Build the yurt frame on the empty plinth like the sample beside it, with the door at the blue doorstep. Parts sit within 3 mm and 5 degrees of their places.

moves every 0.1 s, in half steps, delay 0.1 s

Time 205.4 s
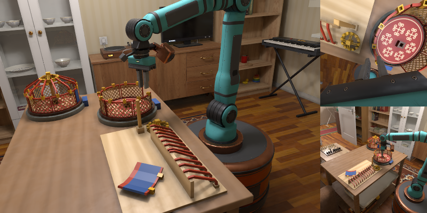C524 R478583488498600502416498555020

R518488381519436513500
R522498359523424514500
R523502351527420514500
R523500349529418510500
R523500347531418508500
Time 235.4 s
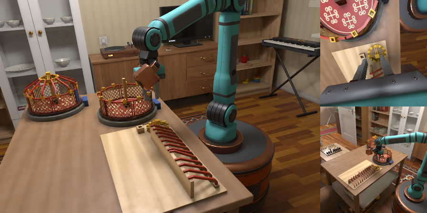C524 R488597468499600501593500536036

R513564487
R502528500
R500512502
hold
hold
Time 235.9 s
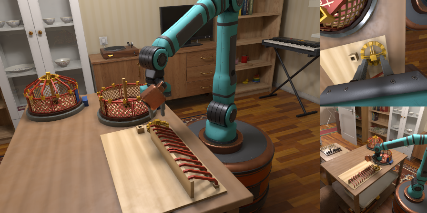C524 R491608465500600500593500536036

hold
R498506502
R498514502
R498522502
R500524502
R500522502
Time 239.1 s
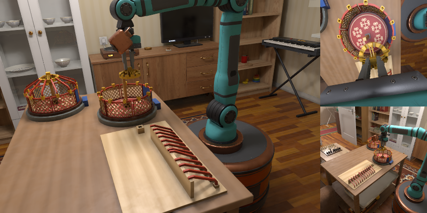C524 R459566504500600499593500536018

R458514553
R480522527500498500500
R493518510
R498510506
hold
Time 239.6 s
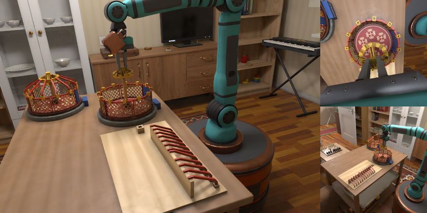C524 R454569510500600500593500537018

hold
hold
R498504502
R498506500
R498512500502500500500
R498516502
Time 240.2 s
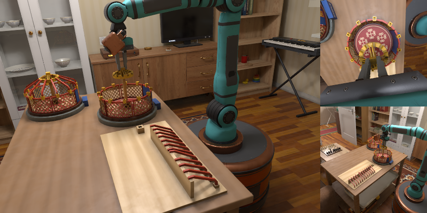C524 R454570510500600500593500537018

R500518502
R500518502
R500518502
R498518504
R498520504
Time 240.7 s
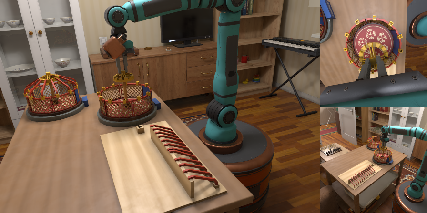C524 R454574510500600501593500537018

R500518504
R500514502
hold
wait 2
R498502504498500500518
hold
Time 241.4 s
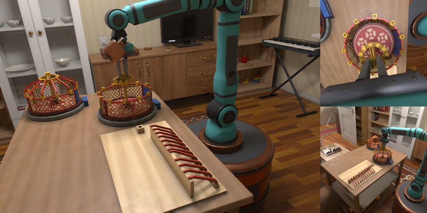C524 R454576510500600500593500537018

hold
hold
hold
hold
hold
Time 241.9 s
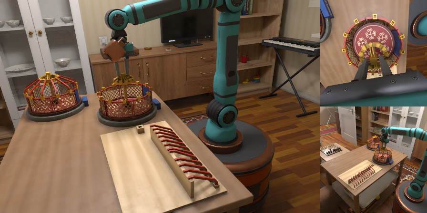C524 R454576510500600500593500537036

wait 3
R500482502
R502466502500502500482
R507458492500508500500
R518464479500518500500
R538478445500542500500
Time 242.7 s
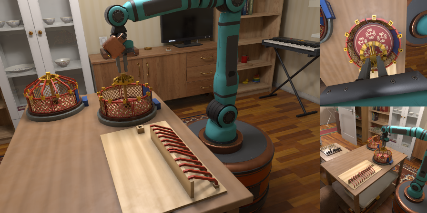C524 R454571509500600500594500534018

R564490412500566500500
R582500388500584500500
R589502376500592500500
R591504372498596500500
R591508370498596500500
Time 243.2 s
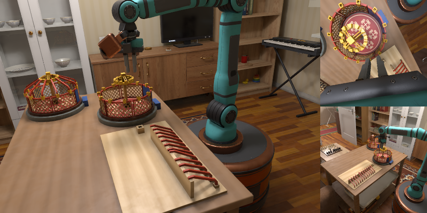C524 R470568487500600501598501479018

R591532374498594500500
R587562380498590500500
R580594389498582500500
R571614401498574500500
R558628418498560498500
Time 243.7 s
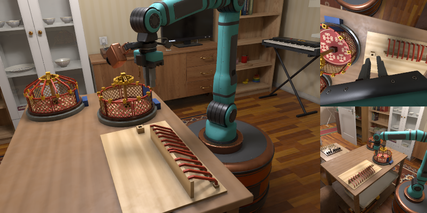C524 R490580460499600501561501421018

R547634435498548498500
R529612460498532498500
R515576481
R504538496
hold
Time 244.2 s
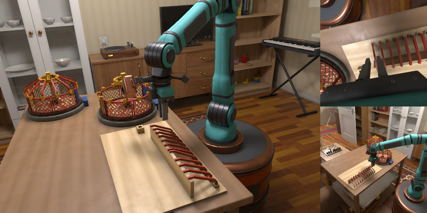C524 R498604448500600501536501407018

hold
hold
R498510502
R498520502
R498530502
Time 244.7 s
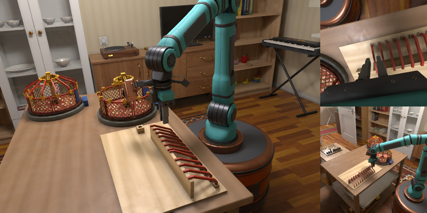C524 R498606448500600501536500407018

R498534502
R498534502
R500532502
R500528502
R500522502
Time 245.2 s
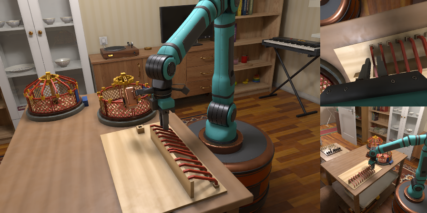C524 R498614448500600500536500407018

hold
hold
hold
R498500504498502500482
hold
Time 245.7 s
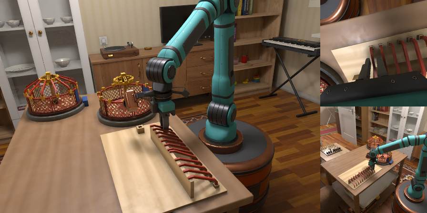C524 R498615448500600500535500407006

hold
hold
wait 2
R500490502
R500474502
R500438502
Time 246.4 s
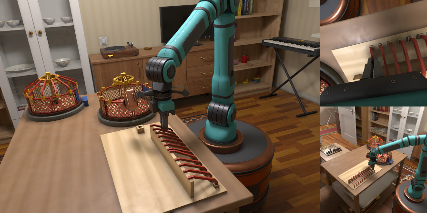C524 R498613448500600500535500406005

R498402506500498500500
R489372515500490500500
R480358531500480500500
R464360552500468500500
R451370571500456500500
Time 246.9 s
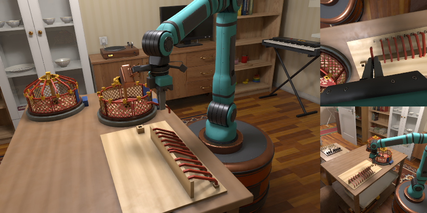C524 R495586452500600500545500411005

R440382586500446500500
R433394596502438500500
R424416607502432502500
R418440616502424502500
R411468626500420500500
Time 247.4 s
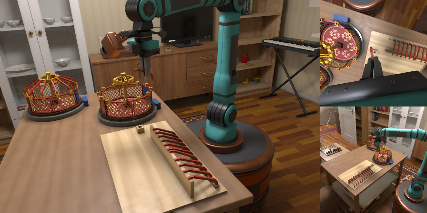C524 R479564474500600500582500443005

R409488630500416500500
R406500632500416500500
R406502632502414500500
R406504634502414500500
R406508632502414502500
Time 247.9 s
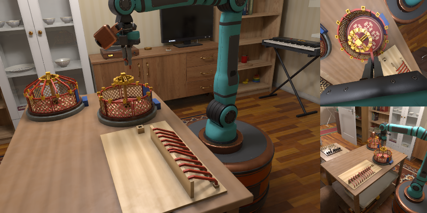C524 R459562502500600499600500505005

R409524630502418502500
R415544620502422500500
R431580597502438500500
R451606571502454500500
R473598540502474500500
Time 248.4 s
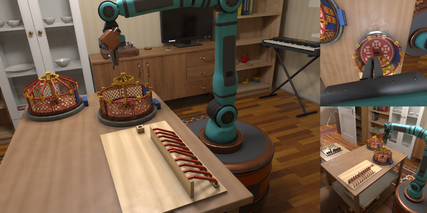C524 R442573526500600500582500557005

R489570519
R496536506
hold
hold
R500502502498500500500
